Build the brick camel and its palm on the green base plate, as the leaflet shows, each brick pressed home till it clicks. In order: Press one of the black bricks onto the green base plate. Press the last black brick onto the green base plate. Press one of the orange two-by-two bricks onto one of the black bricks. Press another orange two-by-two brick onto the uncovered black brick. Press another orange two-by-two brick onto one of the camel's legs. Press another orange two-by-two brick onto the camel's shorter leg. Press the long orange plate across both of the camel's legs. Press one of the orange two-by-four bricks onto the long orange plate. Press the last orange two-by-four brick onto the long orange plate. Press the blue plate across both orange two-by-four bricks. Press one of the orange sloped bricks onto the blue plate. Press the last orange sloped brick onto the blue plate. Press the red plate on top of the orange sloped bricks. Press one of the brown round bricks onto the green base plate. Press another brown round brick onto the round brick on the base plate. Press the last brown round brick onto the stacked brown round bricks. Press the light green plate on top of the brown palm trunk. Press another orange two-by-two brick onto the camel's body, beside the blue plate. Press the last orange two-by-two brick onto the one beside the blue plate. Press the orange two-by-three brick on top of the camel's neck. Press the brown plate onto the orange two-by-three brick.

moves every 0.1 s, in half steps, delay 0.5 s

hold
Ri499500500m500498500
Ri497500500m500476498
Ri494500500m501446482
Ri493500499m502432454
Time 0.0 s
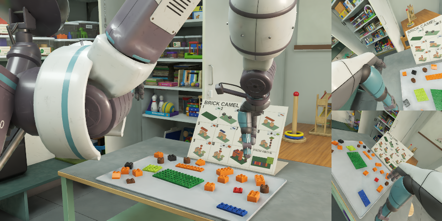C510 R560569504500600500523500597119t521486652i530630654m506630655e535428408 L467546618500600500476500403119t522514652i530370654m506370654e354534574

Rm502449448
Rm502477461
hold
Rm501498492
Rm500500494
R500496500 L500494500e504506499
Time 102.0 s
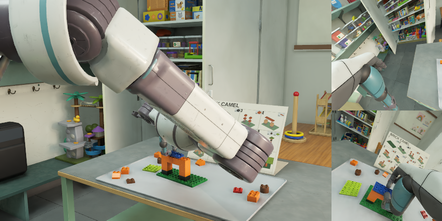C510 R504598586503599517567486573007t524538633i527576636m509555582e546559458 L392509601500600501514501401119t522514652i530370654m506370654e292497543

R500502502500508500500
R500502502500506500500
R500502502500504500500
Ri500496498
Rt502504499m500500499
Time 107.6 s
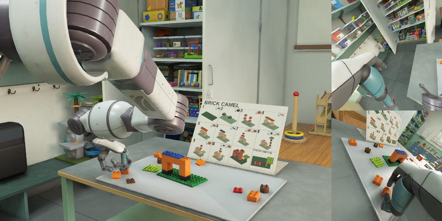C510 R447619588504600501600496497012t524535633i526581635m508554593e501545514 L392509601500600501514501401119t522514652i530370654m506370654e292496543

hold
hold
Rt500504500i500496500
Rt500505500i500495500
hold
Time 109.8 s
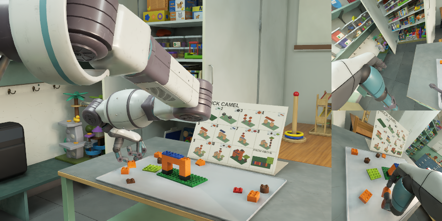C510 R468605587507600500596493526007t524538633i526577635m509555582e528530508 L392509601500600501514501401119t522514652i530370654m506370654e292497543

R580474494499468496500e570456438
R570486492499472496500e557468444
R551496496500478498500e539478455
R537512498500486498500
R520512499500492500500
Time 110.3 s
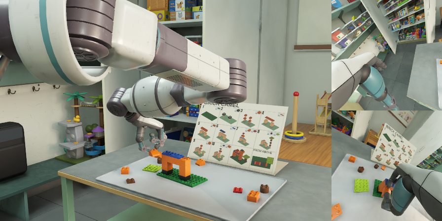C510 R488594586511599501585490552008t524538633i526577635m509556579e545519498 L392509601500600501514501401119t522514652i530370654m506370654e292496543

hold
R502502500502500500500
R498500502
hold
R500502500
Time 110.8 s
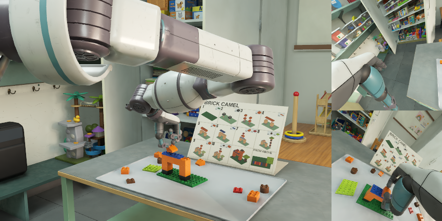C510 R504592584514599503571488570008t524538633i526577635m509556579e558511486 L392509601500600501514501401119t522514652i530370654m506370654e292496543

R504508499500500502500
R507510497
R504508499
R502504500502500500500
R502502500
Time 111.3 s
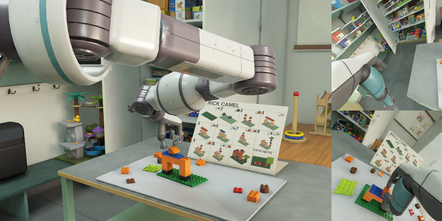C510 R505593584514599504570488570008t524538633i526577635m509556579e559512485 L392509601500600501514501401119t522514652i530370654m506370654e292496543

R506502499499500504500
R508502499499500508500
R510502500500500512500
R508504499500500512500
R506508499500500510500
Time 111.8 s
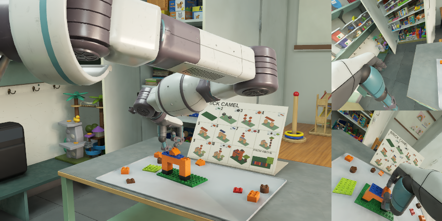C510 R506594584513599504570488570008t524538633i526577635m509556579e559512484 L392509601500600501514501401119t522514652i530370654m506370654e292496543

R502514500501500508500
R502520500499500506500
R502526500
R502534500
R502544500e495512505
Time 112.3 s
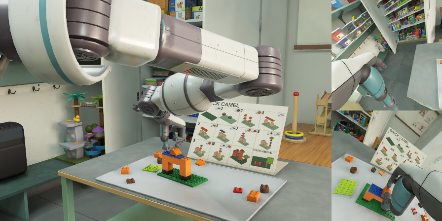C510 R507595584505600504571494570008t525538633i526577635m509556579e561512480 L392509601500600501514501401119t522514652i530370654m506370654e292496543

R502546500
hold
hold
R500520500t501505500i501494500
R500500500t500502500i500498500
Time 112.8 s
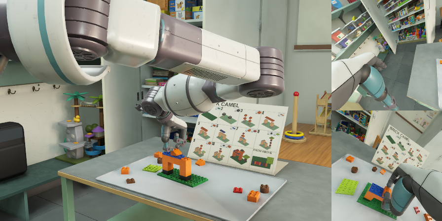C510 R507596584502600504571496570008t524538631i526578634m509556579e562513479 L392509600500600501514501401119t522514652i530370654m506370654e292496543

R500494500t500499500i500499500
R500490500i500500499
R502482502502498500500
R505476507504494501500
R512482516502484500500t500499501i500502502m500499505e509480491
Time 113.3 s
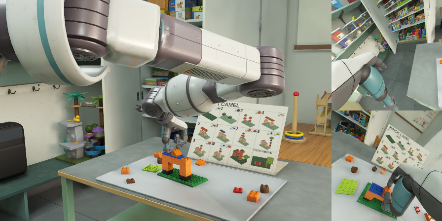C510 R507596584501600505571496570008t524538631i526578633m509556579e562513479 L392509600500600501514501401119t522514652i530370654m506370654e292497543

R520494525500474500500m500500507e510478489
R527500534500468500500t500498502i499502502m500500507
R532502539500464500500m500500508
R532504541500460500500m500499506
R532504541500460500500i500501501m500499506
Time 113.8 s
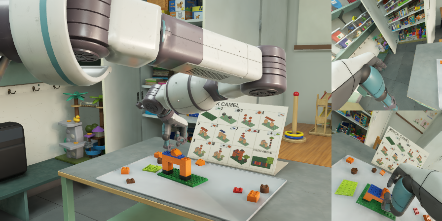C510 R508593585501600505570496571009t524537631i527578632m509556579e563511478 L392508601500600501514501401119t522514652i530370654m506370654e292497543

R532510541502460498500e505486497
R532522541502460500500i500501500
R532530541500460500500
R532536539500460500500
R532536541502460500500
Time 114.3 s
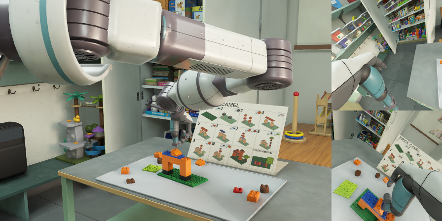C510 R514592593500600504547496588012t524535633i526580635m509555590e565507475 L392509601500600501514501401119t522514652i530370654m506370654e292496543

R530536541502460500500
R529534539502462500500
R529532537500464500500
R527530534500466500500
R527526534502468498500
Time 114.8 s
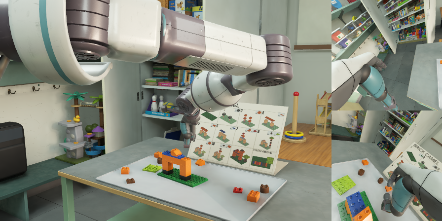C510 R522597604500600504514496599012t524535633i526581635m509554593e565505477 L392509601500600501514501401119t522514652i530370654m506370654e292496543

R525528532502470498500
R525530532500468498500e462578521
R527534532500466500500e450592525
R526538528500468500500e442580534
R520536525502474498500
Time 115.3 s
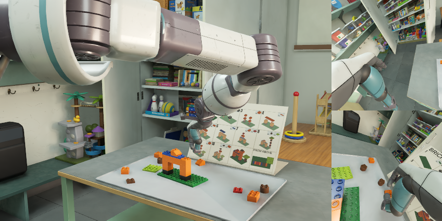C510 R529605614499600504481496598012t524535633i526581635m509554593e560505485 L392509601500600501514501401119t522514652i530370654m506370654e292496543

R512532516500482498500
R505530505500492498500
R500518500
hold
R500500500
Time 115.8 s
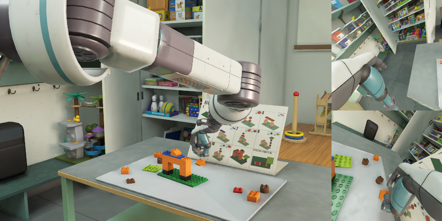C510 R536613622498600504455495589012t524535633i526581635m509554593e549523492 L392509601500600501514501401119t522514652i530370654m506370654e292497543

hold
Rt500501500i500499500
Rt500505500i500495500
hold
Ri500495500
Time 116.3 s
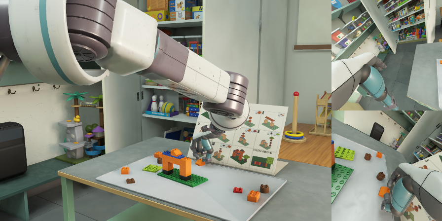C510 R537618625498600505448495585012t524535633i526581635m509554593e542528496 L392509601500600501514501401119t522514652i530370654m506370654e292496543

Rt500498500i500499500
Rt501500499i501497498m500500499
Rt501503498i501495497m500499496
Rt501507497i501493497
Rm500500496
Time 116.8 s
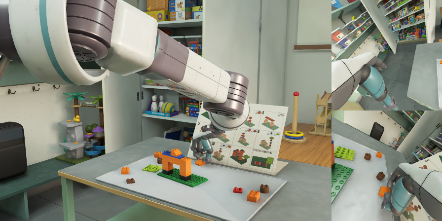C510 R538618625499600505448495585007t524538633i526578636m509554593e542528496 L392509601500600501514501401119t522514652i530370654m506370654e292496543

R500494500m500500496
R498486498500502500500m500500496
R493476493500508500500m500500496
R488472488502514500500m500500496
R481468479502524500500
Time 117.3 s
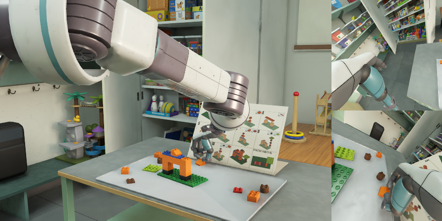C510 R538618625499600505448495585008t524537633i526577635m509553589e542528496 L392509601500600501514501401119t522514652i530370654m506370654e292496543

R474466472502530500500m500500496e559440458
R468464469502532500500
R468470469502532500500
R466474469502532500500m500502498e531466468
R468470469502532500500e525488465
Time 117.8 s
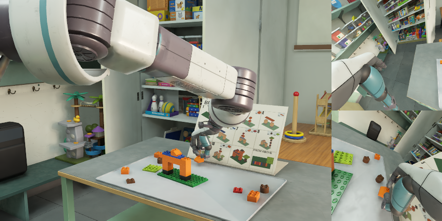C510 R536614623499600505454495589008t524537633i526577635m509554583e547525493 L392509601500600501514501401119t522514652i530370654m506370654e292496543

R468468469502534500500
R468464469502538498500
R464466468502538498500
R466464469502538498500
R466464469500538498500
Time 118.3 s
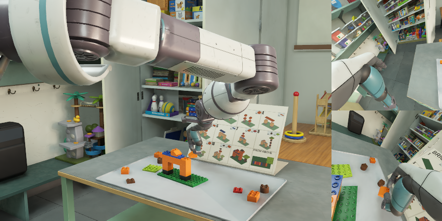C510 R528606615501600507480493598008t524537633i526577635m509555579e559511484 L392509601500600500514500401119t522514652i530370654m506370654e292496543

R467466467501538496500
R465468466501536496500e497502508
R465472466501536496500e494502513
R464474468500538498500e489504519
R464474468498538498500
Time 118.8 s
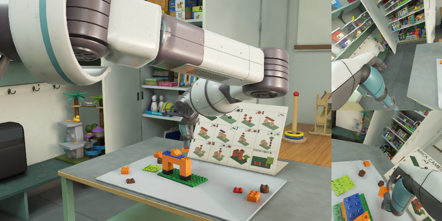C510 R520597606505600508512491599009t524537633i526577635m509556579e564513476 L392509601500600501514501401119t522514652i530370654m506370654e292496543

R464480468499538496500
R463492466497536495500
R464502468497536495500
R470508473496532497500
R477520478498524498500e476516527
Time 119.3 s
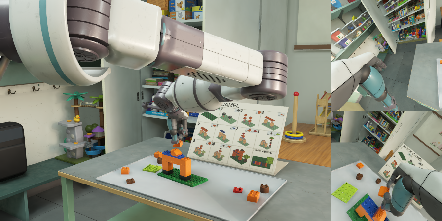C510 R510588596509599508546489588009t524537633i526577635m509556579e562515477 L392509601500600501514501401119t522514652i530370654m506370654e292496543

R488530486498512498500
R495532493498506498500
hold
R498506500498500500500
hold
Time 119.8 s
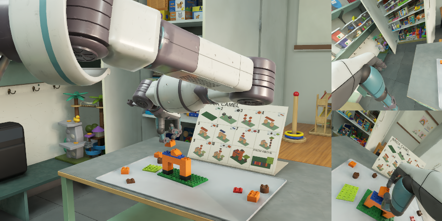C510 R503588589513599504568488573009t524537633i526577635m509556579e557519483 L392509601500600501514501401119t522514652i530370654m506370654e292497543

hold
R504504499498504500500
R506508499496506501500
R506508499
R504504501
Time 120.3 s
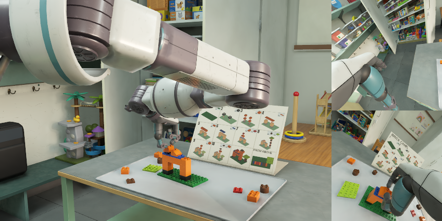C510 R502593588514599503570488570009t524537633i526577635m509556579e555521485 L392509601500600501514501401119t522514652i530370654m506370654e292496543

R504502501
R504502499
R506502499501500504500
R508502499500500510500
R508502501500500512500
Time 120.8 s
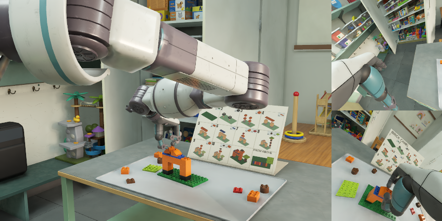C510 R503594588513599501572490568009t524537633i526577635m509556579e555522485 L392509601500600501514501401119t522514652i530370654m506370654e292497543

R506504501500500512500
R504510501500500510500
R504516501499500508500
R502522500499500504500
R500530498
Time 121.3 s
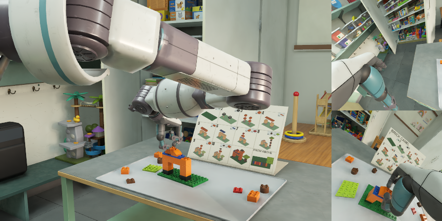C510 R504594588508600501573493568009t524537633i526577635m509556579e556522483 L392509601500600501514501401119t522514652i530370654m506370654e292496543

R498536498e496508501
R500542498
R500544498
hold
hold
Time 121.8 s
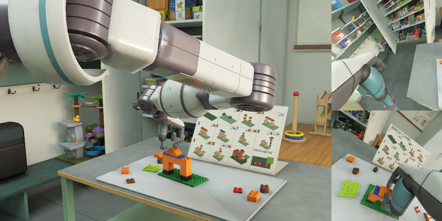C510 R505596588503600501573497568009t524537632i526577634m509556579e557523481 L392509601500600501514501401119t522514652i530370654m506370654e292496543

hold
R500520500t501505500i501494500
R500500500t500502500i500498500
R500494500t500500499i500499500
R500490500t500500499i500500499
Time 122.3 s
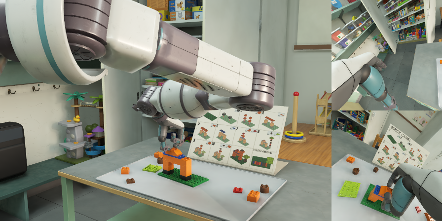C510 R505596588503600502573497568009t524537631i526578633m509556579e557522481 L391509600500600501514501401119t522514652i530370654m506370654e292497543

R505482495502498500500
R514476488504496501500
R536486473502492500500t500499501i500501501m500499505e533478456
R561502461500486500500t500499502i499502502m500500507e544474436
R579520449500480500500t500498502i499503502m500500507e551476415
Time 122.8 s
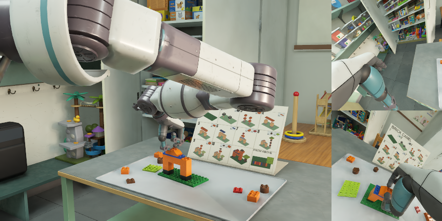C510 R505596588503600501573498568009t524537631i526578633m509556579e558522481 L392509602500600500514500401119t522514652i530370654m506370654e292497543

R588536443500478500500m500500508e551480403
R588544439500478500500t500499501i500501501m500500506e545480402
R588546441502478500500m500499506e539478403
R588546441502478502500e535478406
R588550441500478502500e530476411
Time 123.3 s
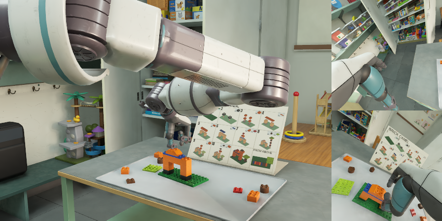C510 R513593582503600502568496573010t524536632i526579634m509555584e563518473 L392509601500600501514501401119t522514652i530370654m506370654e292496543

R588550441500478500500
R590546443502478500500
R588550439500478500500
R586548442500478500500
R572546452500482500500
